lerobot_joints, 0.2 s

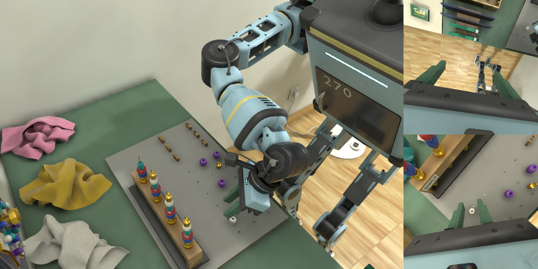R joints 113 0 -97 84 61 -99 -59, 535 16 80, 39 -30 -87, -60 -80 1, 30. L joints 24 128 29 119 134 -89 40, 356 325 353, 0 0 -100, 0 -100 0, 110. Torso joints 399. Base. Camera 821 311 743, -40 -57 -72, -82 57 0
{"right_j1.pos": 112.9, "right_j2.pos": 0.0, "right_j3.pos": -96.8, "right_j4.pos": 84.4, "right_j5.pos": 61.1, "right_j6.pos": -98.9, "right_j7.pos": -59.0, "right_grip.pos": 27, "left_j1.pos": 23.6, "left_j2.pos": 128.2, "left_j3.pos": 28.7, "left_j4.pos": 118.8, "left_j5.pos": 134.0, "left_j6.pos": -89.0, "left_j7.pos": 39.6, "left_grip.pos": 100, "t1.pos": 399.0, "forward.pos": 0.0, "left.pos": 0.0, "turn_left.pos": 0.0}

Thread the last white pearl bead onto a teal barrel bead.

{"right_j1.pos": 111.1, "right_j2.pos": -3.0, "right_j3.pos": -97.8, "right_j4.pos": 81.6, "right_j5.pos": 60.0, "right_j6.pos": -99.9, "right_j7.pos": -55.4, "right_grip.pos": 27, "left_j1.pos": 23.5, "left_j2.pos": 128.2, "left_j3.pos": 28.7, "left_j4.pos": 118.8, "left_j5.pos": 134.0, "left_j6.pos": -89.0, "left_j7.pos": 39.6, "left_grip.pos": 100, "t1.pos": 399.0, "forward.pos": 0.0, "left.pos": -0.2, "turn_left.pos": 0.0}
